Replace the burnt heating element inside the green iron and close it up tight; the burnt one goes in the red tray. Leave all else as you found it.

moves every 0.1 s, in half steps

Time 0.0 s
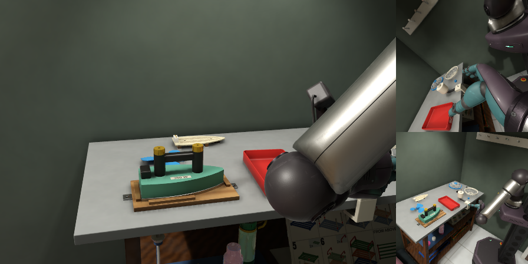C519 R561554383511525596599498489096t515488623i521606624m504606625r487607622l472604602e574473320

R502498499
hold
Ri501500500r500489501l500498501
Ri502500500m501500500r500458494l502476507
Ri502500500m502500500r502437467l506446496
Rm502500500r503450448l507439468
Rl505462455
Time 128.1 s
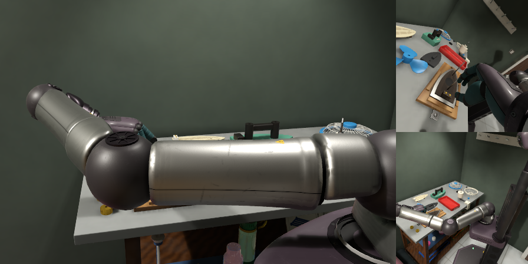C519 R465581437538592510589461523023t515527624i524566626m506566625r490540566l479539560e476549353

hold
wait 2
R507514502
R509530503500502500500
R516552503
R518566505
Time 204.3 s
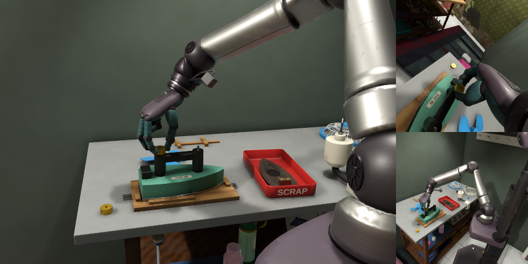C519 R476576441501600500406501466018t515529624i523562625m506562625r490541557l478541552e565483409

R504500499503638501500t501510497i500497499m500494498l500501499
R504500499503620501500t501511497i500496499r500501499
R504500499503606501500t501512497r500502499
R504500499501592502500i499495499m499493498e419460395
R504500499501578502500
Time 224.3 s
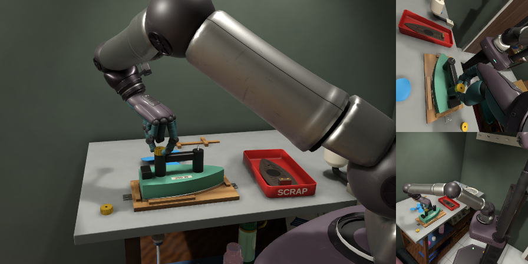C519 R477576442501600500590500457017t513529624i524561625m506563625r490543556l478542551e493503376

hold
hold
hold
R502498499t508512497
hold
hold
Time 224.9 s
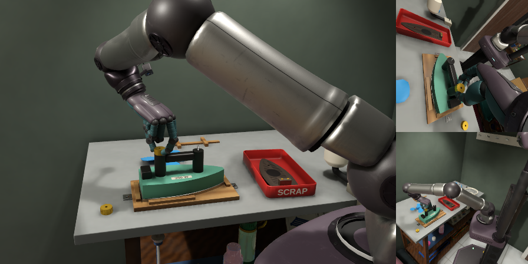C519 R477576442500600500590500455017t515529624i524561625m506563625r490543556l478542551e493503377

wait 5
R501498497500498500500t506510498i498495499m500495498
R501500496500494500500t502504499i499498499m500498499
R501500496500492500500t500499500i500501500m500501500
R501498497500492500500t500497500i500503500m500503500
R501484497t500495500i500504500m500505500
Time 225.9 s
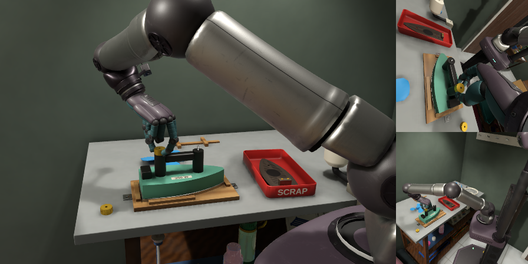C519 R477576441501600500591499458021t515528624i525564626m506564625r490543556l478542551e493503376

R501468497503494503500t500499500m500502500r500499502l500499501
R495460491512484511500t500494500i500507500m500506500r500498502
R486460481523468520500t500496500m500505500r500499504l500498505
R466472465535440525500i499505500r500499503
R447484450541414525500r500499506
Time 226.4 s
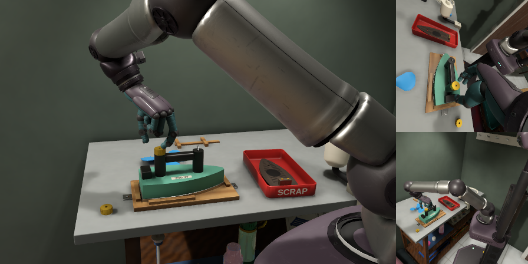C519 R474570439491599510596511474035t515522624i524572626m506572625r490541560l478539555e496494366

R423494436539396517500r500499505l501500502
R408500428533388504500r500500504
R402514428527386494500r500500502l500500502
R405530431526388488500l500500502
R422558445522388483500
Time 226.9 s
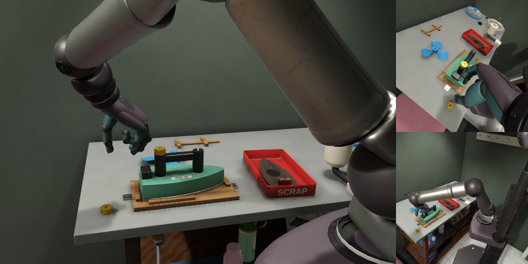C519 R455571427475595518586513550036t515521624i523572626m506572625r490540565l478539558e503485343

R443582459520388477500l500500502
R466596477511386467500
R482596489501390458500
R491580499490408455500
R497560503485430459500
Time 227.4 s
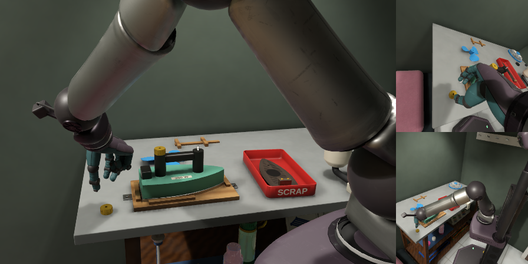C519 R447589421488599507527496596036t515521624i523572626m506572625r490540566l478539560e501487340

R499534503487458471500
hold
hold
hold
hold
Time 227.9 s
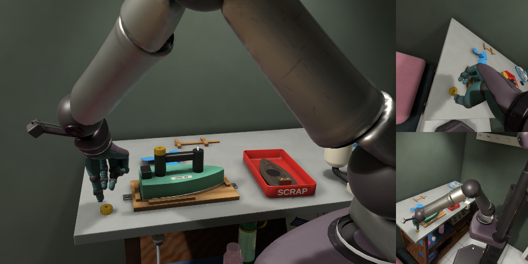C519 R447593421500600500508500600036t515521624i523572626m506572625r490540566l478539560e501488346

hold
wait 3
R504512499
R506526498
R508542498
R506550498t500505500i500494500m500495500
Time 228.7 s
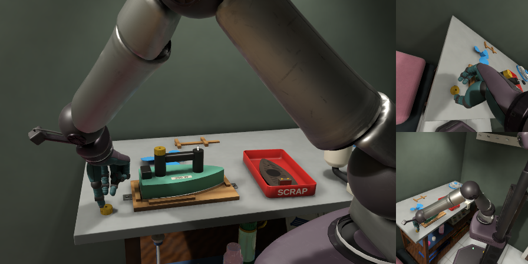C519 R448598421500600500509500600036t515521624i523572626m506572625r490540566l478539560e499489346

R506544498500498500500
R504534499t500505500i500494500m500495500
R504520499t500504500i500494500m500495500
R502510499t500504500i500494500m500495500
Rt500504500i500494500m500495500
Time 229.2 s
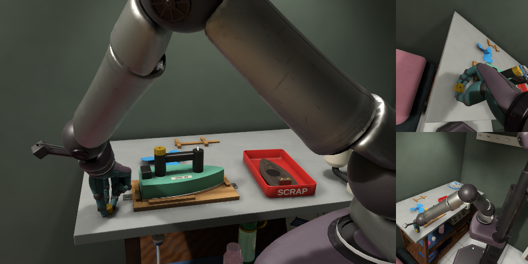C519 R448604421500600500508500600020t515528625i524563626m506563625r490540566l478539560e496493346

R502500499t500499500i500499499m500495500
Rm500495500
Rt501506499i500495499m500499500
Rt502513497i499492499m500498499r500500498l501500498
Rt502516496i499492498m500497498r500500497
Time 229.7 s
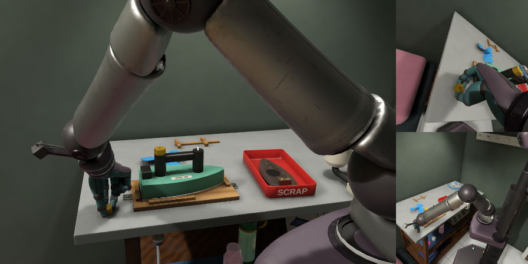C519 R448604421500600500508500600018t515528624i524561626m506560625r490540565l479539559e496493346

R502490499t502517495i498491497m500495497l501500497
R502476499t502517495i498490497r500500497
R502452499500492500500t502514496i498491497m500496498r500500497l501500497
R503428501500478500500t502512497r500500497
R504412501498450501500r500500497l500500498
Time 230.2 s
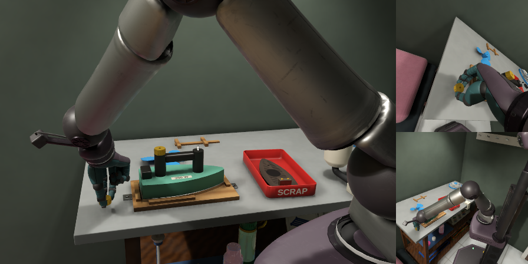C519 R448596421500600500501500600017t514529624i524562626m506560625r491540560l479539555e499489346

R504402501498420501500t502514496i499490497r500501497l500500498
R507406502499402503500t502516496i499489497m500495498l500500498
R512414505501402502500t502518494i498489496m499494497l500501498
R514424506501408502500t503518495r499501499
R517432507503416501500r499501499l500501499e615454592
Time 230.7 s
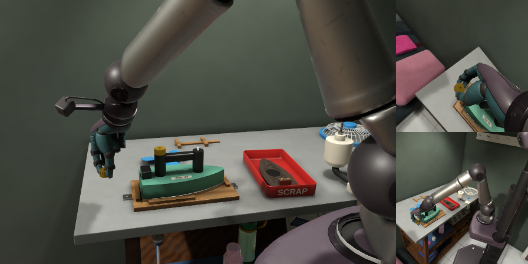C519 R449579421501600499441501581016t514529624i524561626m506560625r490541557l479540552e521472359

R522438510503422501500i498488496l500501499e609468588
R527446513501428502500e601480582
R530450516501430502500r500501499l500501499e596488579
R537456518501430502500e589496577
R542462520501428502500e581504573
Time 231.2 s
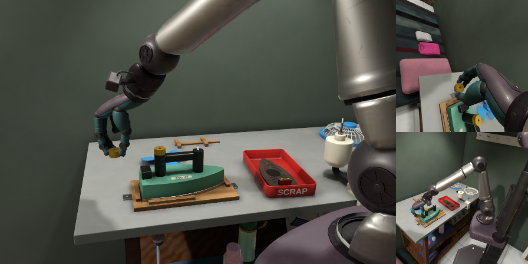C519 R455569424501600500409501542016t514529624i524561626m505560624r490542556l478542551e542468376

R546466521499426503500e575510573
R555472527499414503500e574522582
R570478535499400503500e567534592
R582484541499386503500e559546601
R590490545497378503500
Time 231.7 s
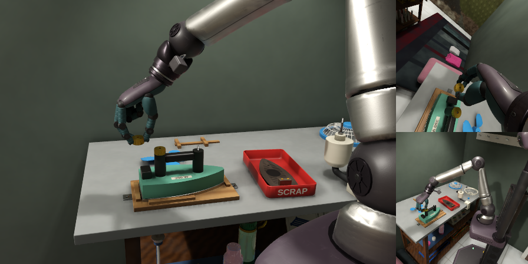C519 R467565431500600501402501478016t514529624i524561626m505560624r490542556l478542551e556472392

R591496545496374501500m500495498r500501500
R594500546498374501500
R596502546498374501500
R596502546499374498500
R596504546499374498500
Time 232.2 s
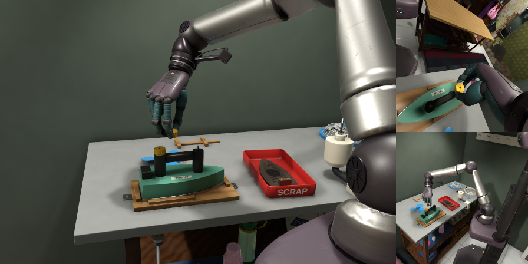C519 R486564440498600501455500411016t514529624i524561626m506560624r490543556l478542551e560485411

R591504545499374496500
R581504540499386496500
R566502530499410496500
R546502519499438496500
hold
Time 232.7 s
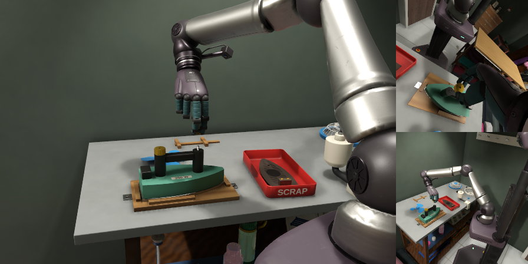C519 R499564447498600500519500402016t514529624i524561626m506560625r490543556l478542551e556493418

hold
R504500501i497487496m500496499
hold
hold
hold
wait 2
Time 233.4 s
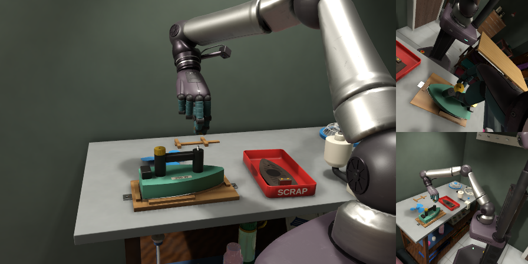C519 R500565447500600499523500403017t514530624i523562626m506561625r490543556l478542551e555494419

hold
R501502497
R501506497
R501510497
R499512498
R499514498
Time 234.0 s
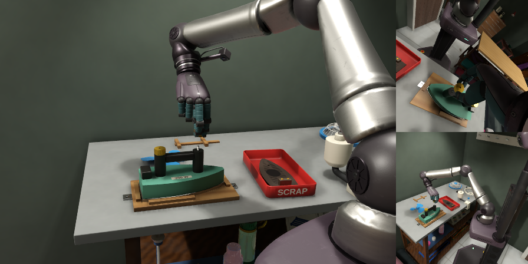C519 R500567447500600499523499403017t514530624i523562626m506561625r490543556l478542551e555494419

R499514498
R499514498t503516495i498486495
R499512498
R499514498502500499500
R501514497
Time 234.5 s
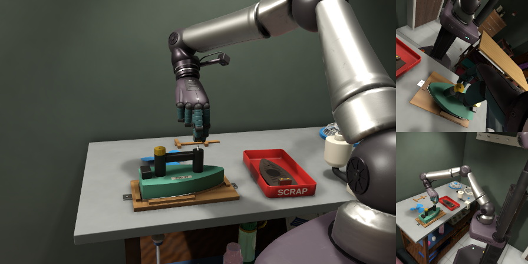C519 R499570447500600500523500403017t514529624i524561626m506560625r490543556l478542551e555495420

R501514497
R501514497
R501512497
R501512497
R502512499
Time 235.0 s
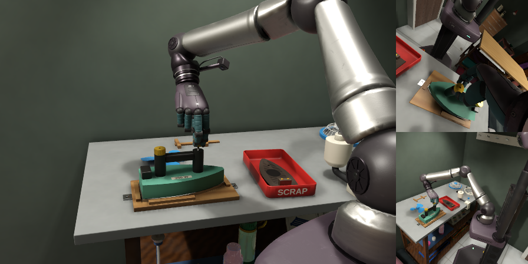C519 R499573447500600500523500403017t514529624i524561626m506560625r490543556l478542551e555496420

R502512499
R502512499
R502512499
R501510497
R501508497
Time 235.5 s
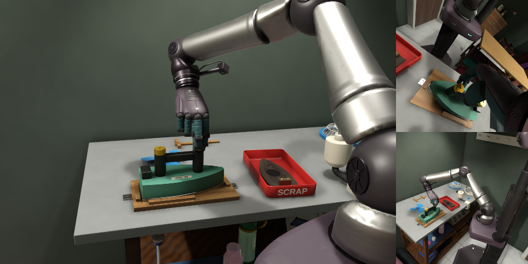C519 R499575447500600500523500403017t514529624i524561626m506560625r490543556l478542551e555497421

hold
R502498499
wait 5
R504498499500514500500
R504498501500534500500t503516496m501498499
R504498501500572500500
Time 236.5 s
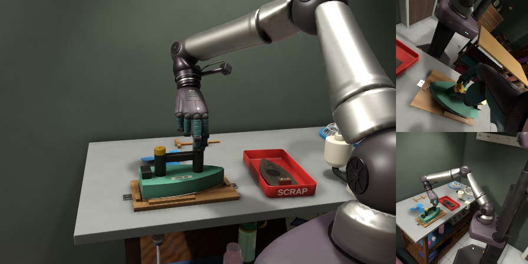C519 R499575447500600500513500401017t513529624i524561626m506561625r490543556l478542551e556497421

R504498501501606502500t505514496i498489496
R504498501501630502500
R504498501501642502500t506514497
R504498501498648501500
R504498501498650501500
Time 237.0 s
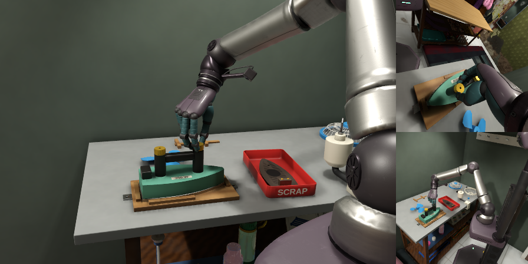C519 R499575447500600501438501422017t513529624i524561626m507561625r490543556l478542551e569487413

R504498499498650501500
R506498498500648500500
R506498498501648502500t506513496
R506500498501646502500i498489496
R505500496501630502500
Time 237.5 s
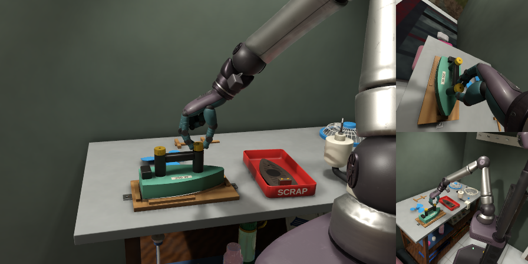C519 R499575448500600499403500523017t514529624i524561626m507561625r490543556l478542551e571471392

R505500496500612500500
R505500496502596499500
R503500495502582499500
R503498495502568499500
R503498495500556500500e435490447
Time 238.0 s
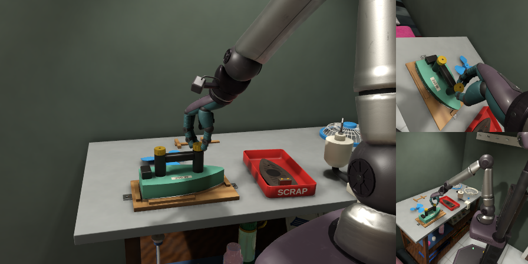C519 R500575448500600500434500575017t515529624i524562626m507561625r490543556l478542551e557465375

R501500496500550500500
R501500496500548500500e438498455
R501500496500548500500
R501500496500550500500e431506452
R501500496500556500500e426510450
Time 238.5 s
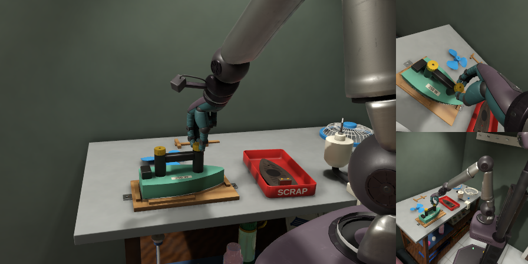C519 R500575448500600499464501593017t515529624i524562626m507561625r490543556l478542551e545464366

R501500496502560499500
R501498496502564499500e419520450
R501498497501568497500
R499498498501588497500
R499498498501614497500
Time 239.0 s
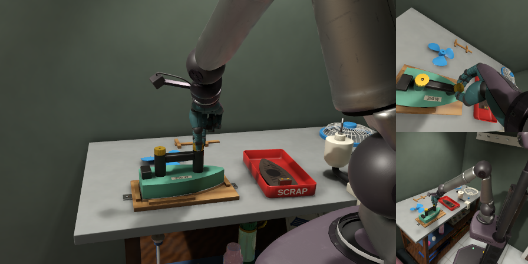C519 R500575448500600499513501599017t515529624i524561626m507561625r490543556l478542551e529468356

R499498498502634499500
R499498498502644499500
R499498498500646500500
R497500499500646500500
R497500499500648500500
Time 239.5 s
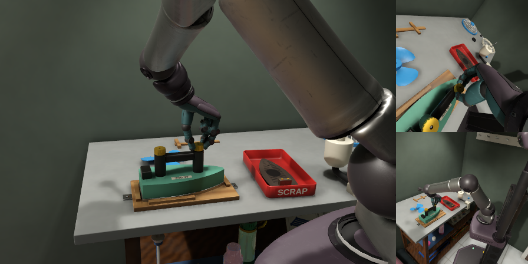C519 R500575447499600501591500543017t515528624i524561625m507560625r490543556l478542551e504484355

R499500498500648500500
R499500498498648501500
R500500500498642501500t504511498i499492498m500499500
R500500500496616499500t501504499i499497499
R500500500496580499500t500499500i500501500m500501500
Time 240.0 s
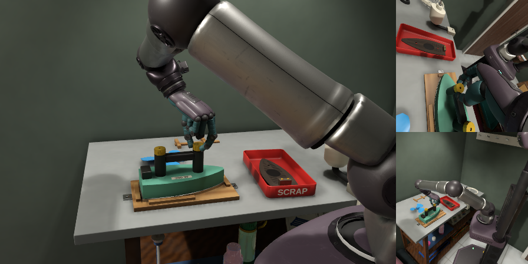C519 R500575447500600501587500451018t514528624i524562626m507561625r490543556l478542551e494500374

R502500499498544501500t501497500i500503500m500503500
Rt501495500i500505500m500505500
Rt501494500i500508500m500508500r500500503l500499501
Rt501498500i500505500m500506500r500499504l501498505
Rt501501500m500503500r500496505l500498504
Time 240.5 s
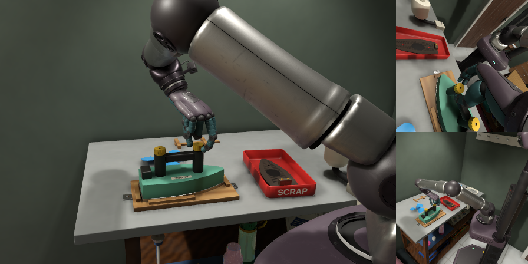C519 R500576447500600500580500440032t515522624i524569626m507570625r490542559l478540554e494502378

Rr500498505l501498504
R502498499498494501500r500500504l501498503
R503496501498482501500r500501503
R503496501498454501500r500500502l500500502
R504498501500414500500r500500502
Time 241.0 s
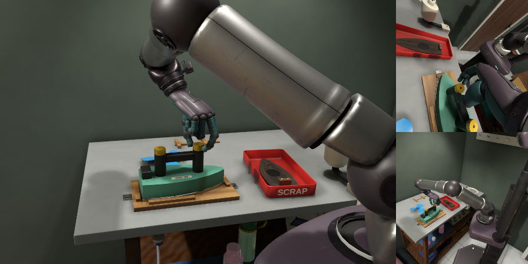C519 R500575448500600499588500452030t515524624i524569626m507570625r490541565l479538558e495501377

R504498499501382502500
R503498497502362499500r500500501l500501501
R502496499502356499500
R502498499502352499500
R502498499500352500500
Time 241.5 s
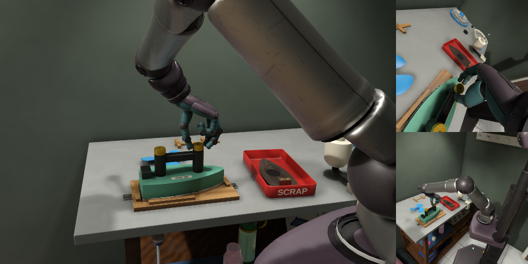C519 R500575448499600499594501534030t515524624i524569626m507570625r490541566l478539559e501487359

R501500497500352500500
R501500497502352499500
R501500497503352501500
R501500496503364501500
R501498497503390501500
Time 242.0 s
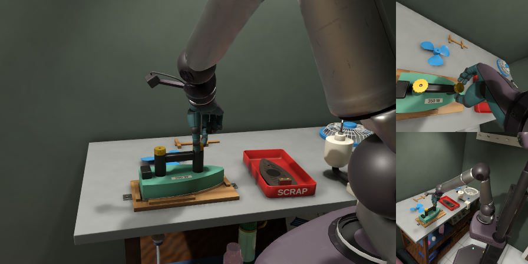C519 R500576448500600498519502598030t515524624i524569626m507570625r490541566l478539559e524470355

R501496497503416501500
R502496499501432502500
R502496499501440502500e579482545
R503496501501442504500
R502496499501446502500e573490544
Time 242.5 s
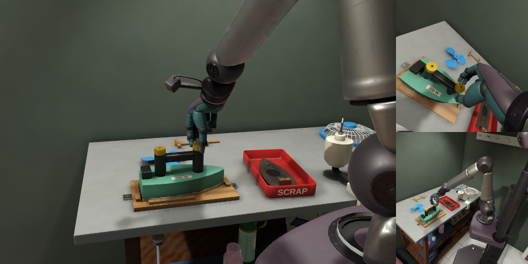C519 R500576447500600499464501593030t515524624i524569626m507570625r490541566l478539559e542465364

R504496501501450502500
R504496499503452501500e566498542
R502496499503452501500
R502496499501450502500e559504542
R502498499500446500500
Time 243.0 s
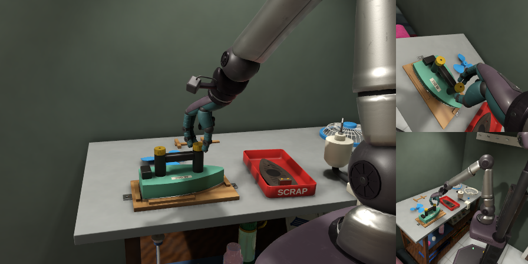C519 R500576447500600499435501576030t515524624i524569626m507570625r490541566l478539559e555464373

R502498499501434502500e558514553
R500496500501420502500
R503496501501408504500
R501496502501390504500
R503496501501372504500
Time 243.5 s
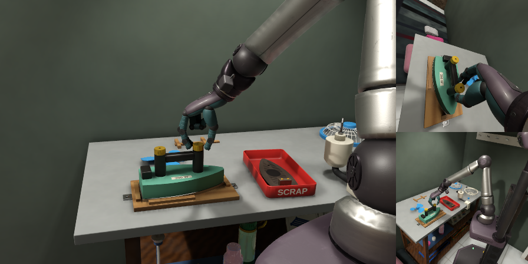C519 R500575447500600499405501533030t515524624i524569626m507570625r490541566l478539559e567469386

R503498501501360502500
R504500501501354502500
R506502498500354500500
R506502498500352500500
R506502498500352500500
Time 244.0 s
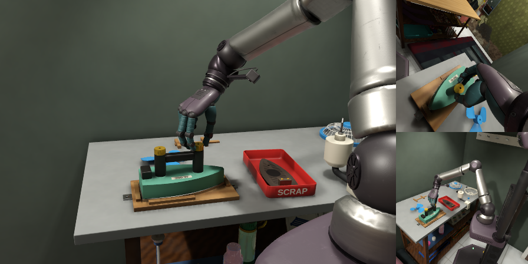C519 R500575447499600500429499430030t515524624i524569626m507570625r490541566l478539559e570483408

R504502499499352498500
R502502499501354497500
R502502499501362497500t500505500i500494500m500495500
R502500499501392497500
R499500498501426497500i500493500m500495500
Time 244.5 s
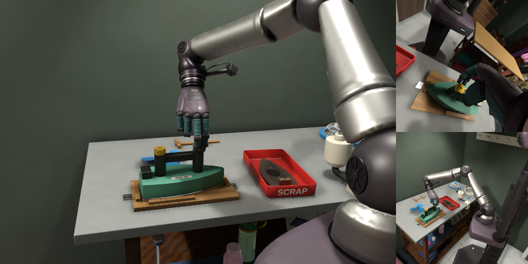C519 R500575448498600499513500401022t515528624i524564626m507565625r490541566l478539559e557496420

R499500498501460497500t500499500i500493500m500495500
Ri500493500m500495500
Ri499498499m500497500
Rt500507499i499497499m499499499
Rt500513497i499495498m499497498r500500497l501500498
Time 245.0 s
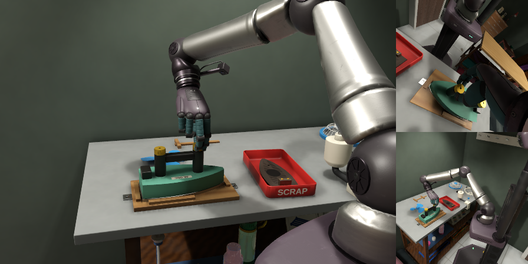C519 R500575447499600499525500403020t516527624i524561626m506562626r490541566l478539559e554497421

Rt501515496i499492497m499495497
R502500499500510500500r500500497l501501497
R500500500501524497500i498491497m500494498r500500497
R500500500501556497500l500500498
R499500498502592499500r500500497l500500498
